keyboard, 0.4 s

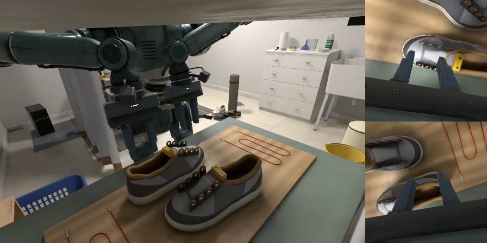R -103 242 350, 12 98 -18, -87 2 -50, 40. L 8 263 522, 15 97 -18, -78 1 -63, 40. Base. Camera 447, -2 45 89, 100 6 0

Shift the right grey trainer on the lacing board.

R> a94 r5 s22 i1 q2 j1 L> a66 f10 s28 q1 l1
